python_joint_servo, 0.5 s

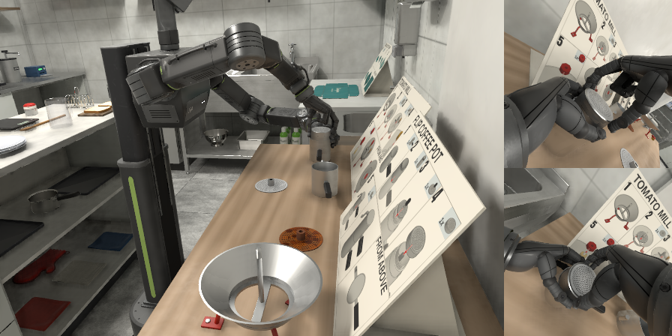R joints 110 10 -116 98 67 -65 97, 540 34 109, 0 0 -100, 100 -1 0, 60, tips 8 1 104, 22 74 106, 5 75 105, -8 33 50, -18 33 45. L joints 30 35 -42 93 114 -30 22, 540 31 83, -18 -98 -8, -98 17 7, 61, tips 13 -1 104, 18 -73 106, 4 -77 106, -11 -78 102, -22 -78 91. Torso joints 705. Base. Camera 612 -1159 461, -24 90 -38, 97 23 -6
right.servo_j([1.916, 0.173, -2.029, 1.705, 1.170, -1.143, 1.700])
right.gripper.move(0.060)
right.move_thumb(0.008, 0.001, 0.104)
right.move_index(0.022, 0.074, 0.106)
right.move_middle(0.005, 0.075, 0.105)
right.move_ring(-0.008, 0.033, 0.050)
right.move_little(-0.018, 0.033, 0.045)
left.servo_j([0.531, 0.616, -0.728, 1.625, 1.983, -0.523, 0.378])
left.gripper.move(0.061)
left.move_thumb(0.013, -0.001, 0.104)
left.move_index(0.018, -0.073, 0.106)
left.move_middle(0.004, -0.077, 0.106)
left.move_ring(-0.011, -0.078, 0.102)
left.move_little(-0.022, -0.078, 0.091)
torso.move(0.705)
base.move(0.000, 0.000, 0.000)

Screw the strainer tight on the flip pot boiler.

right.servo_j([1.919, 0.173, -2.028, 1.709, 1.171, -1.148, 1.706])
right.gripper.move(0.081)
right.move_thumb(0.012, -0.011, 0.103)
right.move_index(0.020, 0.087, 0.106)
right.move_middle(0.005, 0.090, 0.105)
right.move_ring(-0.008, 0.033, 0.052)
right.move_little(-0.018, 0.033, 0.048)
left.servo_j([0.528, 0.617, -0.727, 1.625, 1.982, -0.519, 0.379])
left.gripper.move(0.081)
left.move_thumb(0.013, 0.013, 0.103)
left.move_index(0.018, -0.088, 0.105)
left.move_middle(0.004, -0.090, 0.106)
left.move_ring(-0.011, -0.088, 0.102)
left.move_little(-0.023, -0.086, 0.087)
